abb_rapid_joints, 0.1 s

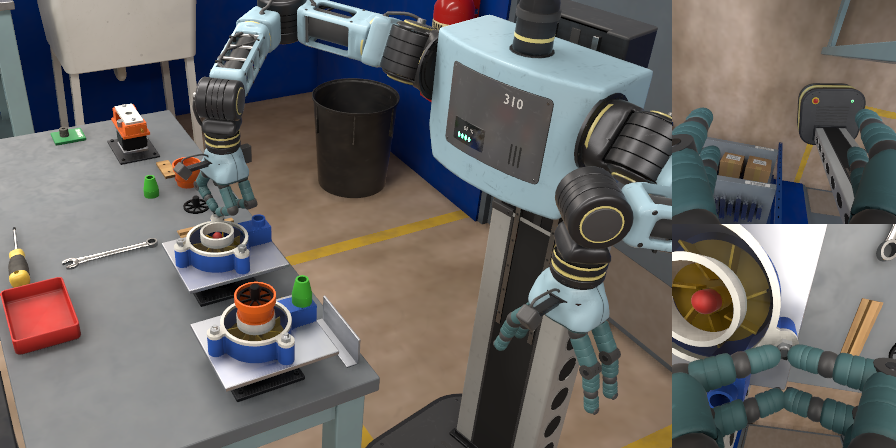R joints 109 75 -117 116 91 -80 130, 415 -323 944, 0 0 -100, -1 -100 0, 4, tips 19 -10 109, 19 10 109, -19 5 107, -19 -6 107. L joints 128 83 -116 124 -80 98 -50, 371 334 1046, 0 0 -100, 0 -100 0, 112, tips 19 66 131, 19 -66 131, -19 -66 131, -19 66 131. Torso joints 707. Base. Camera 1029 686 1682, -55 -64 -54, -77 64 3
T_ROB_R: MoveAbsJ [109.3,74.9,-117.1,115.9,90.7,-80.1,130.3], vmax, fine, tool0;
T_ROB_R: g_MoveTo 4.1;
T_ROB_R: Set_thumb [18.6,-9.8,108.9];
T_ROB_R: Set_index [18.6,10.4,108.6];
T_ROB_R: Set_middle [-18.6,5.3,107.1];
T_ROB_R: Set_ring [-18.6,-6.2,107.1];
T_ROB_L: MoveAbsJ [128.0,83.4,-115.8,123.8,-79.8,97.7,-49.8], vmax, fine, tool0;
T_ROB_L: g_MoveTo 111.7;
T_ROB_L: Set_thumb [18.6,66.1,131.0];
T_ROB_L: Set_index [18.6,-66.1,131.0];
T_ROB_L: Set_middle [-18.6,-66.1,131.0];
T_ROB_L: Set_ring [-18.6,66.1,131.0];
Set_torso [707.5];
Set_base [0.0,0.0,0.0];

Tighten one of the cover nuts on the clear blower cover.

T_ROB_R: MoveAbsJ [108.4,73.5,-116.4,116.0,90.7,-79.8,159.3], vmax, fine, tool0;
T_ROB_R: g_MoveTo 0.0;
T_ROB_R: Set_thumb [18.5,-3.9,104.9];
T_ROB_R: Set_index [18.6,2.4,103.6];
T_ROB_R: Set_middle [-18.6,0.6,103.6];
T_ROB_R: Set_ring [-18.6,-1.5,103.5];
T_ROB_L: MoveAbsJ [128.0,83.3,-115.8,123.7,-79.7,97.7,-49.8], vmax, fine, tool0;
Set_base [0.1,-0.1,0.0];
